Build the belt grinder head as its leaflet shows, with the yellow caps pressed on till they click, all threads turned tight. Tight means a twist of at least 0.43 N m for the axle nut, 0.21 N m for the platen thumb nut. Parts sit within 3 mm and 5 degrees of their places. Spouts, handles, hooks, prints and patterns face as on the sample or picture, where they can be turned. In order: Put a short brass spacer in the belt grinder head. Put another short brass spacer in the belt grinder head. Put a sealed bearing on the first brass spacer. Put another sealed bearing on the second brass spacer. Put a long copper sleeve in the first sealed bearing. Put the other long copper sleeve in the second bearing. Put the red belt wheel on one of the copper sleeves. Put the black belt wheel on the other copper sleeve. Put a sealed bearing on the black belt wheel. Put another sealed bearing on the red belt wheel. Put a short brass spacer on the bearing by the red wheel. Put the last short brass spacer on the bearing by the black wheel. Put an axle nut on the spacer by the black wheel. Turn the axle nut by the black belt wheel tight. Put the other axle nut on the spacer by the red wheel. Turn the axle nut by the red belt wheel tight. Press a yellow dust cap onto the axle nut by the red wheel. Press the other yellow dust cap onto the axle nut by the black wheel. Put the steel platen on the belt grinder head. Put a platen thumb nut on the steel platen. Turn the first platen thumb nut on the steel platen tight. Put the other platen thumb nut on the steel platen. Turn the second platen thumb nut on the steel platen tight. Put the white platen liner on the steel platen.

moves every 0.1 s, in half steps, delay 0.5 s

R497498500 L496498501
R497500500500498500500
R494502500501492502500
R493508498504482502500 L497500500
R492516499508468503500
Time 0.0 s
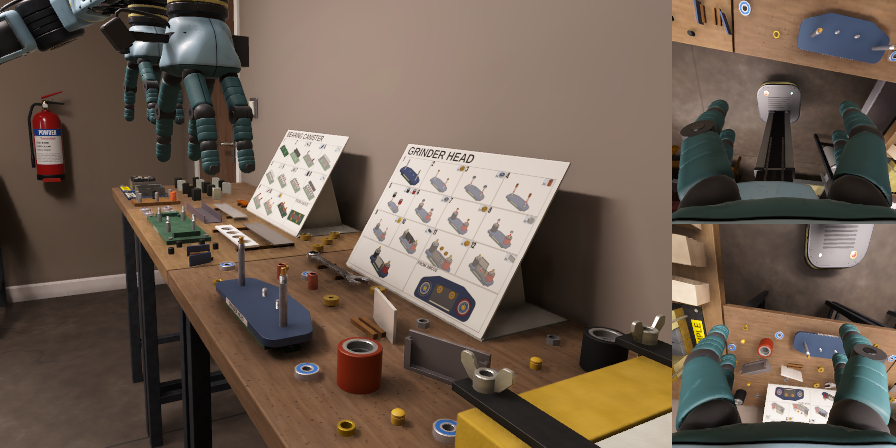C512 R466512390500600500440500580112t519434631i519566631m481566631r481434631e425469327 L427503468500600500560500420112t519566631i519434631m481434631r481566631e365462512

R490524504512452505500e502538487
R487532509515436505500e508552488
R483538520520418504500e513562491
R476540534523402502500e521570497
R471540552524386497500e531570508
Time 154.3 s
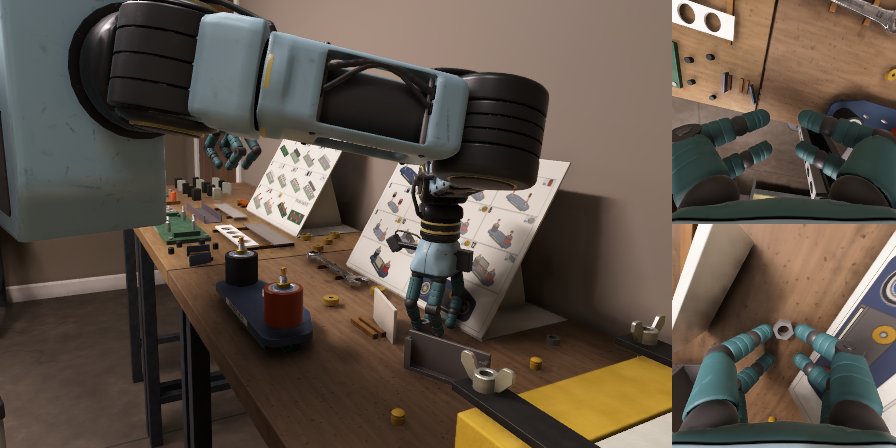C512 R541580444500600501562499579020t519482631i519518631m481518631r481481631e535504370 L450532514501600500568499427024t519520609i519480609m481481609r481520609e374484517

Rt500512496i500482493m500486493r500513494
Rt500517493i500476489m500481489r500519490
Rr500515492
R497500497t500514494m500486492
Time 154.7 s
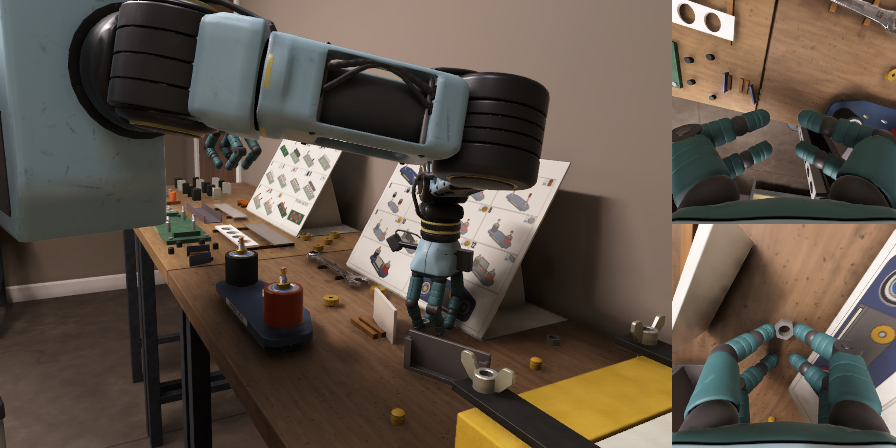C512 R542579444500600501562499579017t519484631i519517632m481512631r481487631e535504369 L450532514501600500568499427024t519520609i519480609m481481609r481520609e374484517

R497496497m500487493
R497488497
R497480497
R499462498
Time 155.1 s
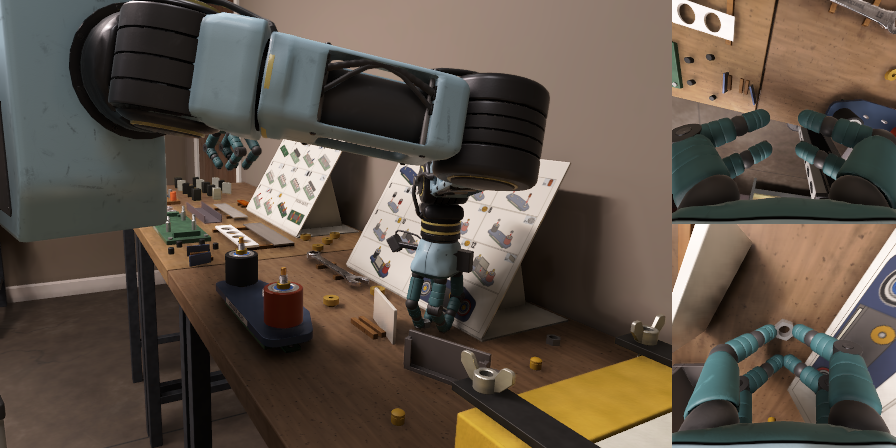C512 R542580444500600501562499579014t519486630i519516631m481505628r481494628e535504369 L450532514501600499568499427024t519520609i519480609m481481609r481520609e374484517

R499440498
R487418503500496500500
R464402510500488500500
R433408521498478501500
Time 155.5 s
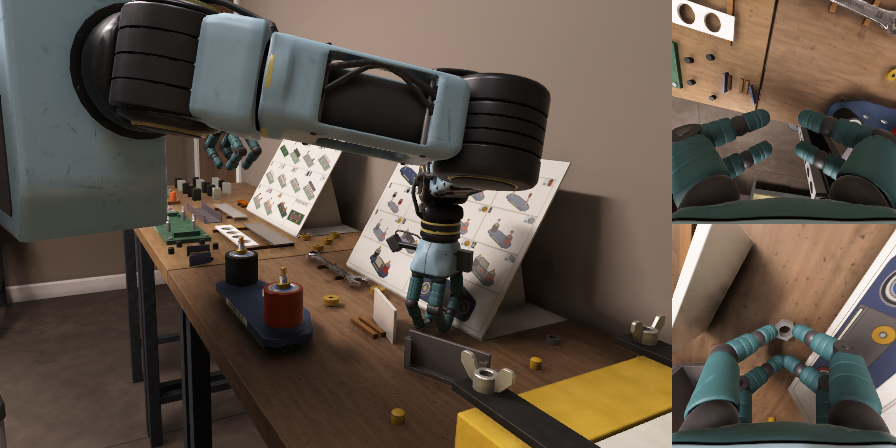C512 R542579444500600501562499579014t519486630i519516631m481505628r481494628e535504369 L450532514501600499568499427024t519520609i519480609m481481609r481520609e374484517

R403426531498466501500
R384444540497460500500
R374454544500456500500
R371458546500456500500
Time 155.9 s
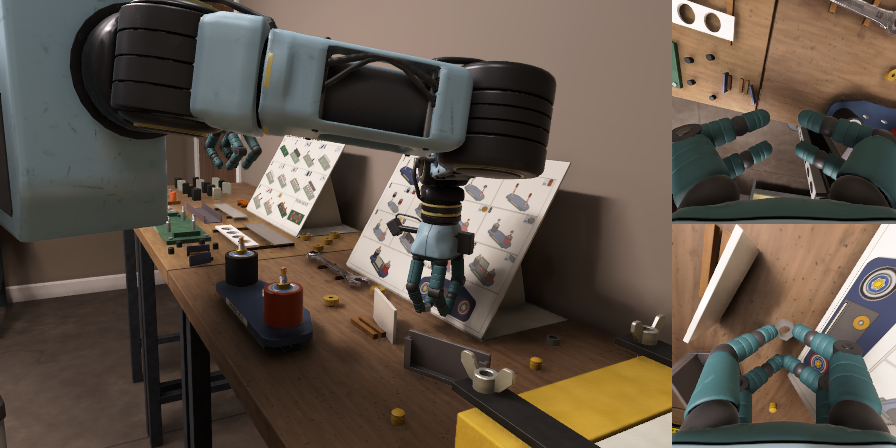C512 R541569444500600501561499579014t519486630i519516631m481505628r481494628e536500368 L450532514501600500568499427024t519520609i519480609m481481609r481520609e374484517

R369460545500456500500
R369460545500456500500e477478583
R369460545500456500500
R368460546500456503500
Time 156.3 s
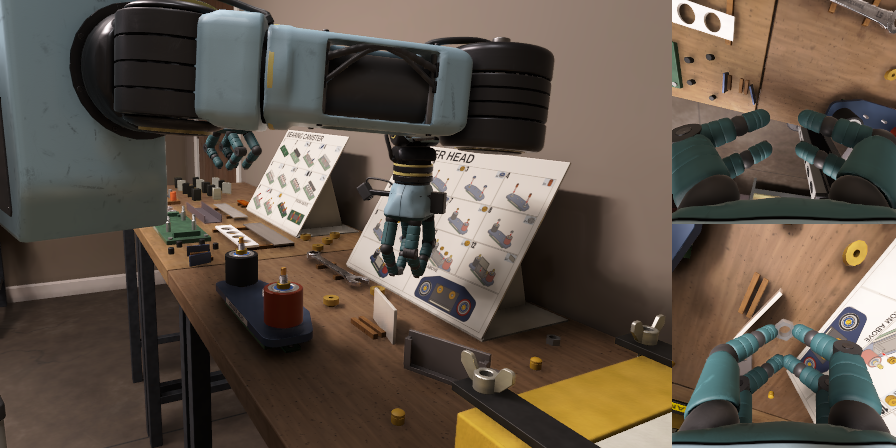C512 R525557449501600500546499589014t519486630i519516631m481505628r481494628e535496375 L450532514501600500568499427024t519520609i519480609m481481609r481520609e374484517

R368460546500456503500
R368460543500456503500
R369460542501456502500
R381462537501460502500
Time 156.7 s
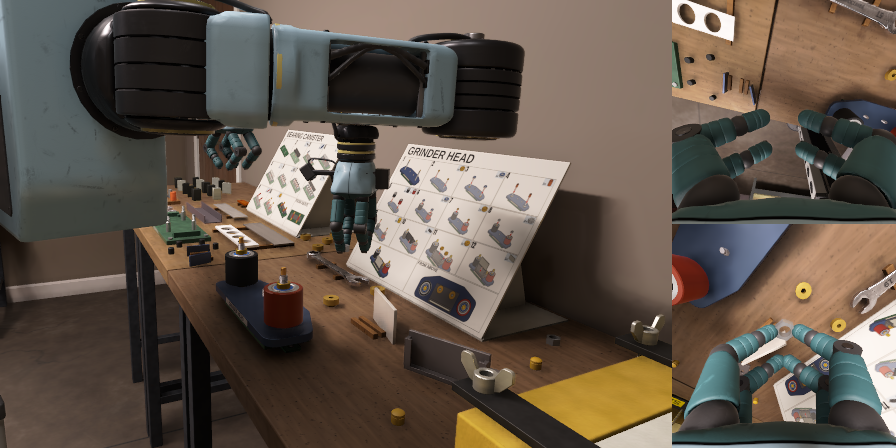C512 R504550457501600500522500598014t519486630i519516631m481505628r481494628e531493388 L450532514501600500568499427024t519520609i519480609m481481609r481520609e374484517

R403470531500468500500
R433480521500478500500
R464488510
hold
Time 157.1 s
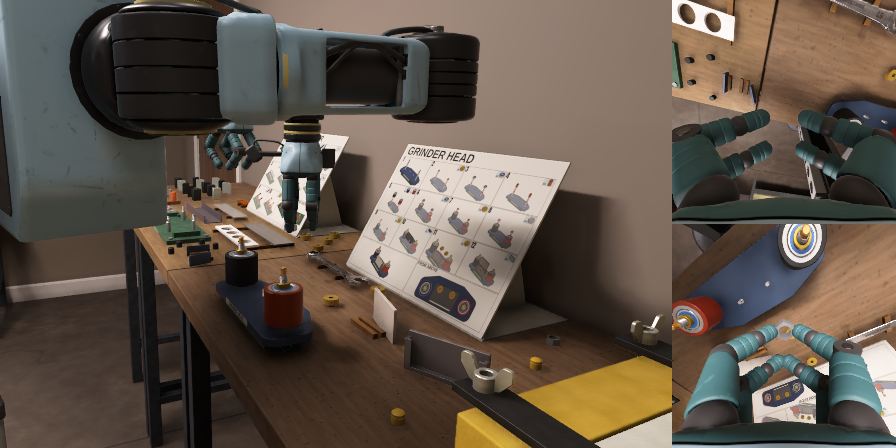C512 R483544465501600500497500600014t519486630i519516631m481505628r481494628e523490403 L450532514501600500568499427024t519520609i519480609m481481609r481520609e374484517

R497498497501498502500
hold
hold
R499518496
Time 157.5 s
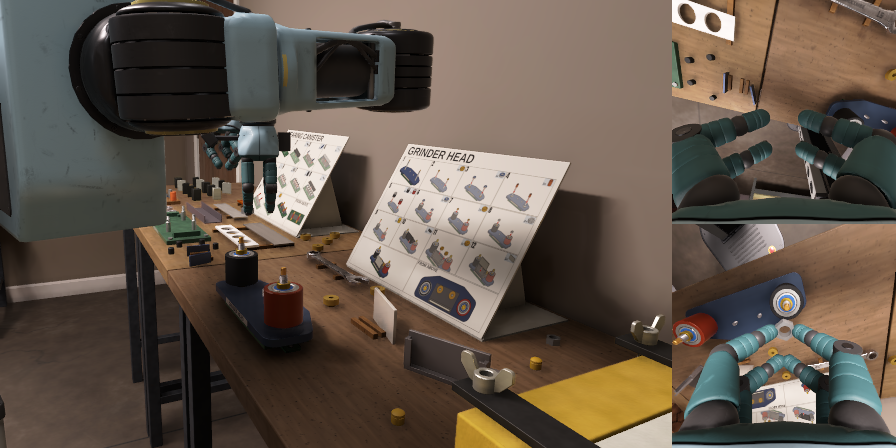C512 R467539470501600499480501598014t519486630i519516631m481505628r481494628e515488412 L450532514501600499568499427024t519520609i519480609m481481609r481520609e374484517

R498536494503500500500
R499554493
R499558493
R499554493t500513495i500476489
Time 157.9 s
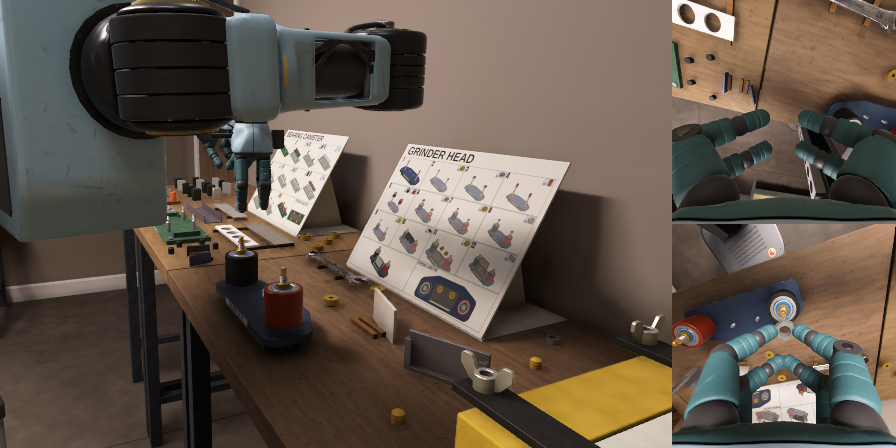C512 R467539471500600500478500598014t519486630i519516631m481505628r481494628e515488412 L450532514501600499568499427024t519520609i519480609m481481609r481520609e374484517

R499542496
R499534496
R500528497
hold
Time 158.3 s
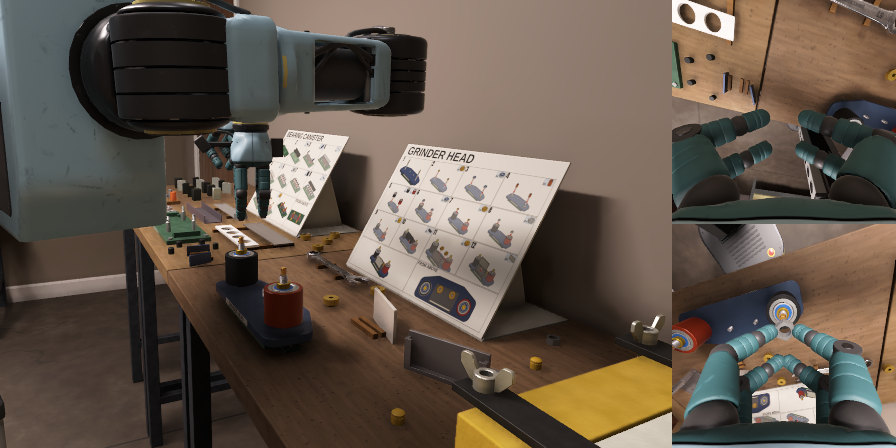C512 R466545470500600501478499598014t519486630i519516631m481505628r481494628e516491411 L450532514501600499568499427024t519520609i519480609m481481609r481520609e374484517

R500508497
hold
hold
R499502493500530500500
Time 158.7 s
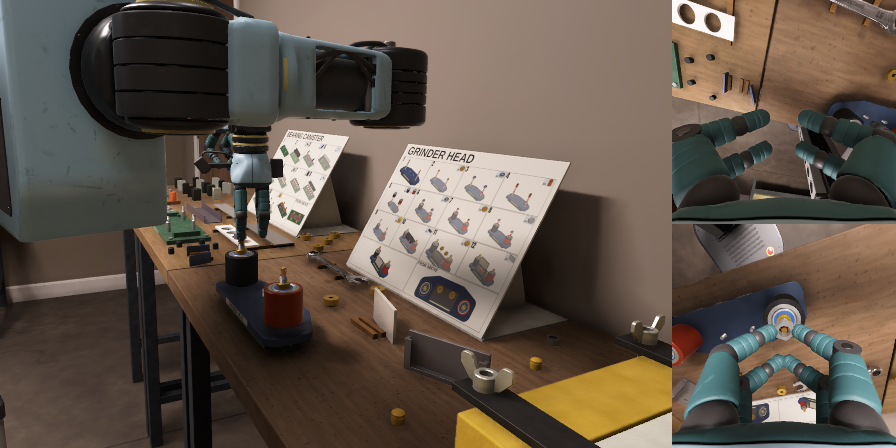C512 R466552470500600501478499598013t519486630i519516631m481505628r481494628e516494411 L450532514501600499568499427024t519520609i519480609m481481609r481520609e374484517

R499502487500564500500
R497502481500602500500
R493502477501628502500
R490502477501644502500
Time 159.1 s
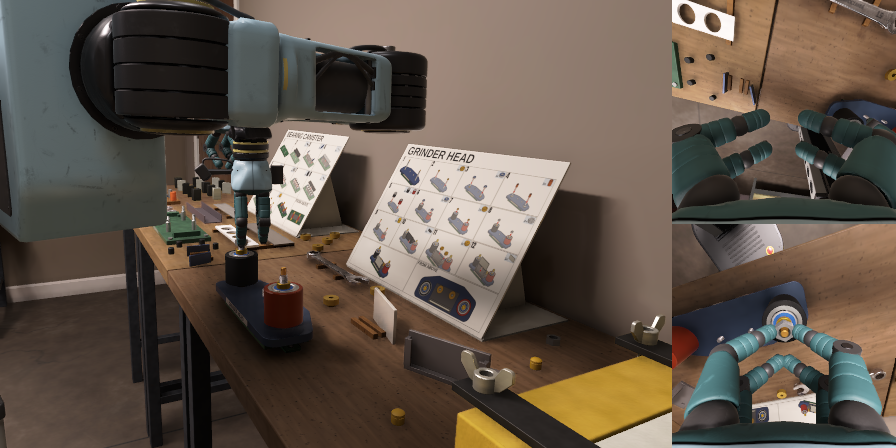C512 R466554470500600501478499598013t519486630i519515631m481505628r481494628e516495411 L450532514501600499568499427024t519520609i519480609m481481609r481520609e374484517

R484502479500650503500
R481502482498652501500
R477502486498652501500
R475502490500652500500
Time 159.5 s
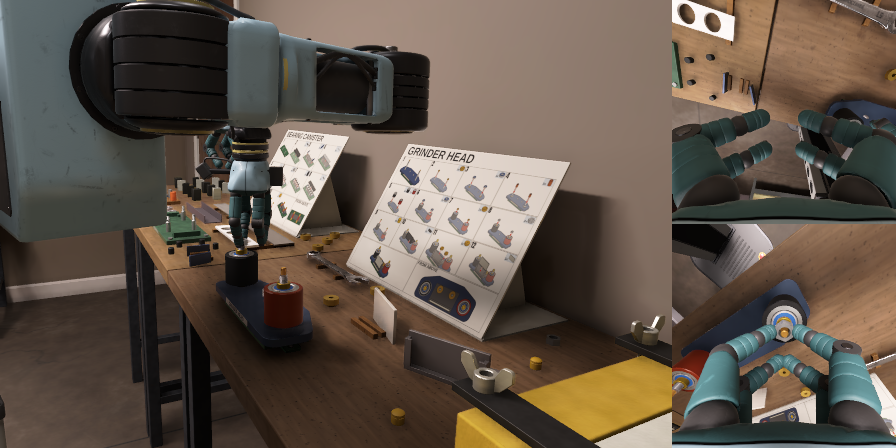C512 R466554468500600501524499597013t519486630i519515631m481505628r481494628e517495410 L450532514501600499568499427024t519520609i519480609m481481609r481520609e374484517

R475502495500652500500
R474502501501652502500
R476502505500652503500
R477502510500652503500
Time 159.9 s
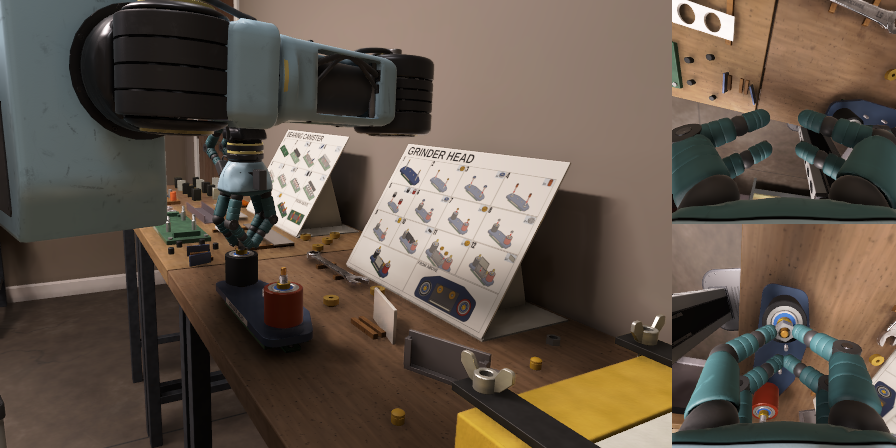C512 R464554465500600501588500547013t519486630i519515631m481505628r481494628e517496410 L450532514501600499568499427024t519520609i519480609m481481609r481520609e374484517

R481500514500652503500
R483500517498652501500
R489500520500652500500
R494502521501652502500
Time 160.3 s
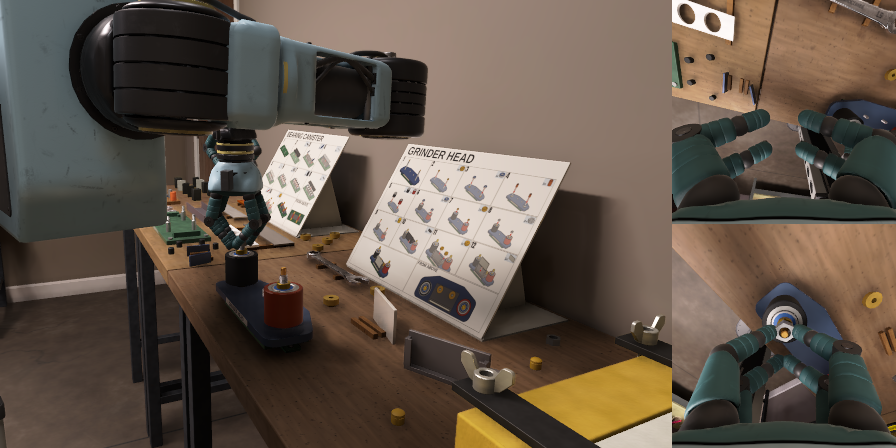C512 R460554465500600501593500464013t519486630i519515631m481505628r481494628e515497412 L450532514501600500568499427024t519520609i519480609m481481609r481520609e374484517

R498502523501652502500
R504500520501652502500
R510500521501652502500
R514502517501652502500
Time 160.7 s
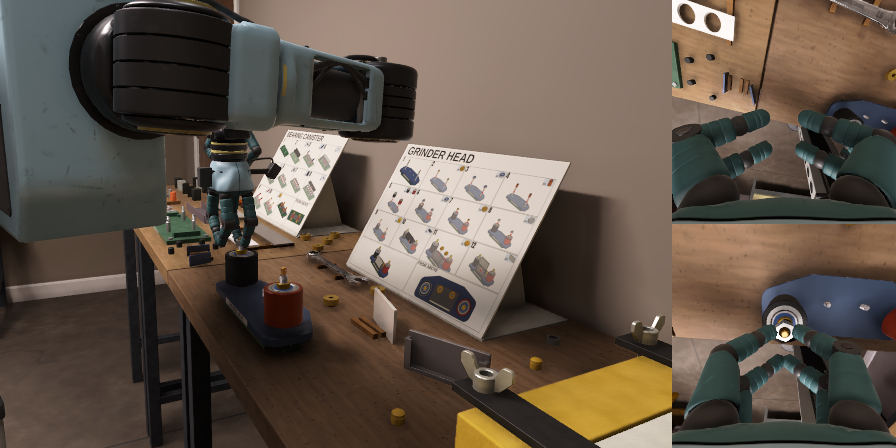C512 R457554468500600500535500406013t519486630i519515631m481505628r481494628e512498414 L450532514501600500568499427024t519520609i519480609m481481609r481520609e374484517

R517502514501652502500
R521502509501652502500
R522500504501650502500
R521500500501636502500
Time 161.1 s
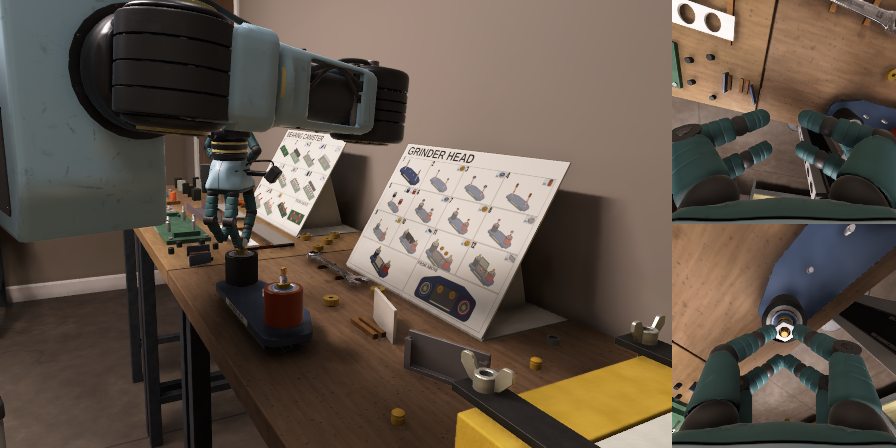C512 R458554472500600501452501412013t519486630i519515631m481505628r481494628e510499416 L450532514501600500568499427024t519520609i519480609m481481609r481520609e374484517

R519500497501614502500
R512502495500576500500
R505502496500542500500
R502502499500516500500
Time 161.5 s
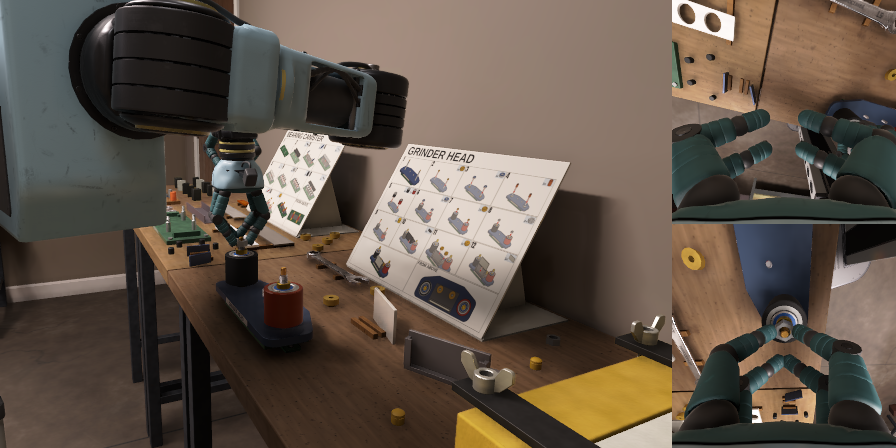C512 R461554474500600501403500478013t519486630i519515631m481505628r481494628e511500415 L450532514501600499568499427024t519520609i519480609m481481609r481520609e374484517

R500500497
hold
hold
R497502497500496500500t500507498i500488496m500493497r500507497
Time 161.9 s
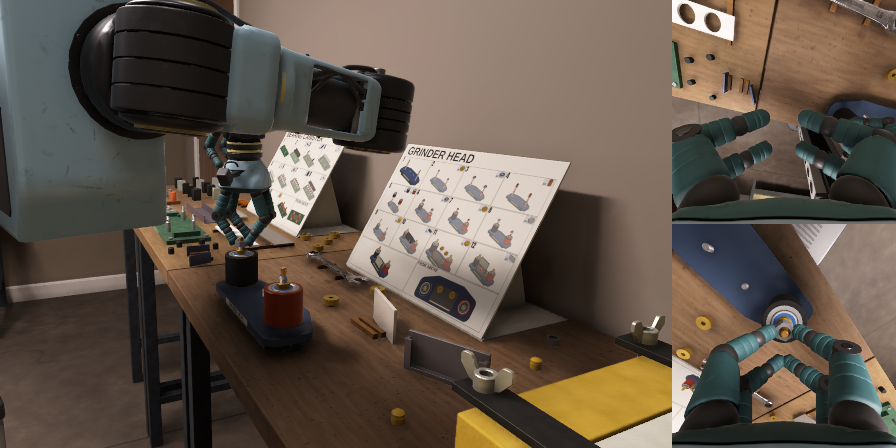C512 R463554474500600501404500528013t519486630i519515631m481505628r481494628e512501414 L450532514501600499568499427024t519520609i519480609m481481609r481520609e374484517

R496500498500488500500t500500499i500499500m500499500r500499500
R492502499500464500500t500498500i500502500m500502500r500498500
R487502498500434500500t500496500i500504500m500504500r500496500
R483500496502400499500t500495500i500506500m500510501r500491501
R479498494502374499500t500494500m500511502r500490502
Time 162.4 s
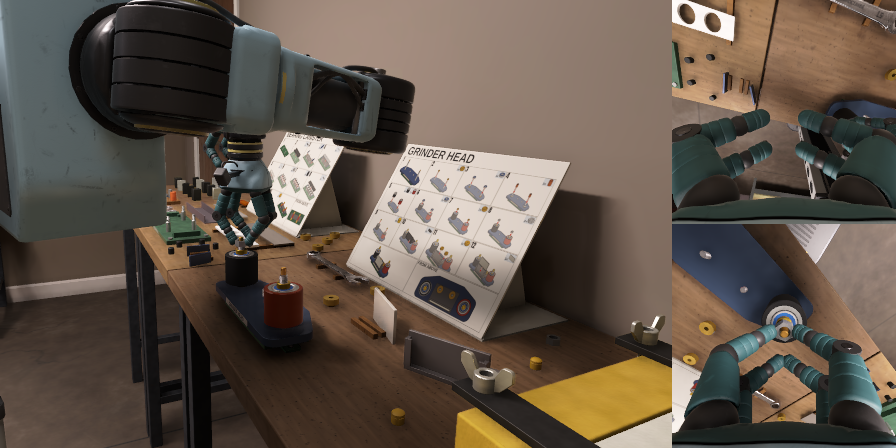C512 R463554474500600501405500530013t519486631i519515631m481505628r481494628e512501414 L450532514501600499568499427024t519520609i519480609m481481609r481520609e374484517

R478498490502358499500t500497500i500502500m500510502r500491502
R481498487500352500500m500507501r500494501
R483500483500352500500t500501500m500505501r500496501
R487500479499352498500
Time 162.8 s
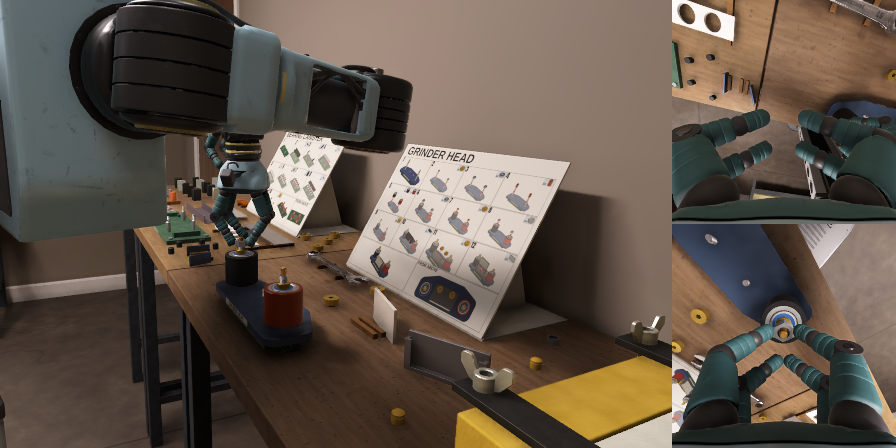C512 R462555474500600500400500500021t519481631i519519631m481509628r481490629e511500415 L450532514501600499568499427024t519520609i519480609m481481609r481520609e374484517

R490500477500352497500
R495498476502350499500
R499498474500350500500r500499500
R505500475500350500500
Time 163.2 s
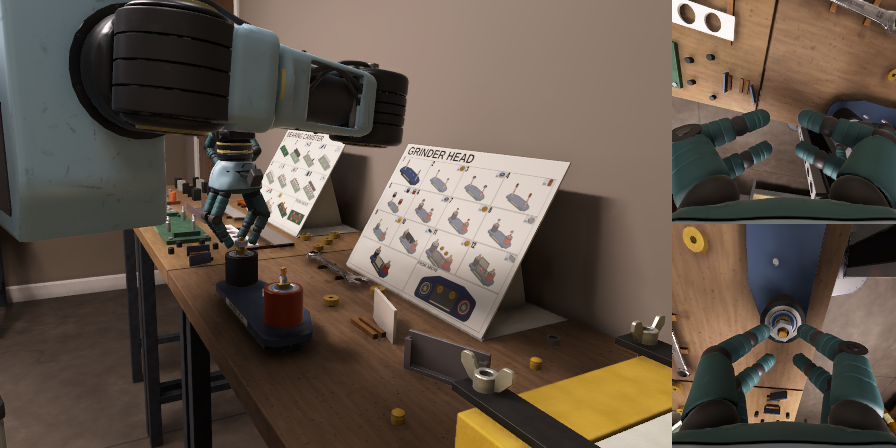C512 R458554472500600501431500427027t519478631i519521631m481519630r481481631e511499416 L450532514501600499568499427024t519520609i519480609m481481609r481520609e374484517

R509500477500350500500
R513500478500350500500
R515500481500350497500
R519500486500352497500
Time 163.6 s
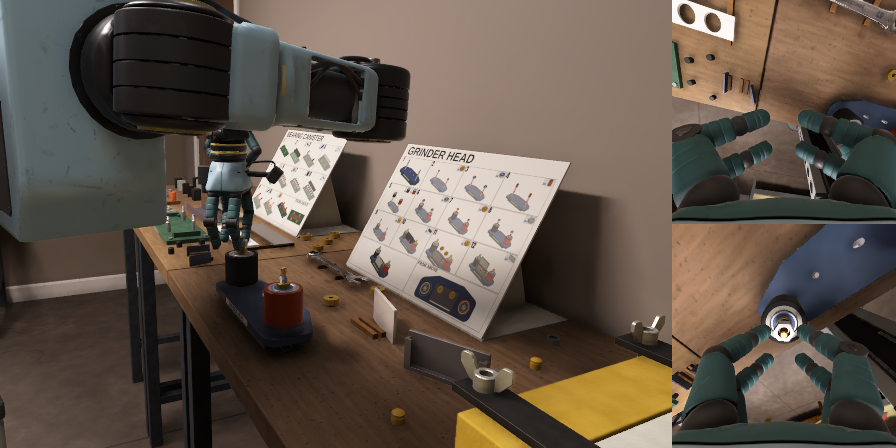C512 R457555469500600501508501400026t519479631i519521631m481521631r481480631e512497415 L450532514501600499568499427024t519520609i519480609m481481609r481520609e374484517

R521498490500352497500
R522498494500350500500
R521498500500350500500
R522500504500350500500
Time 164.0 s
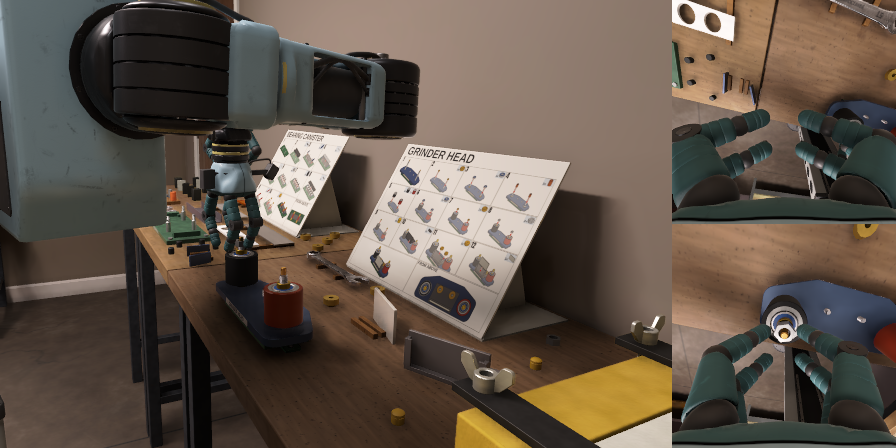C512 R459555466500600501580501440026t519479631i519521631m481521631r481479631e514496412 L450532514501600499568499427024t519520609i519480609m481481609r481520609e374484517

R521500509499350498500
R518500511500350497500
R513500515500350497500
R509498516500354500500
